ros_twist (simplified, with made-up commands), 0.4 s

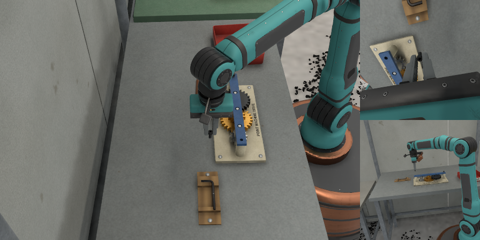R 512 448 121, 0 0 -100, 99 13 0, 12. Camera 469 1198 971, 11 -67 -73, -99 -13 -4

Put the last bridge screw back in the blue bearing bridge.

twist: {linear: {x: -0.170, y: -0.020, z: 0.001}, angular: {x: 0.00, y: 0.00, z: 0.00}}
gripper: {position: 0.000}
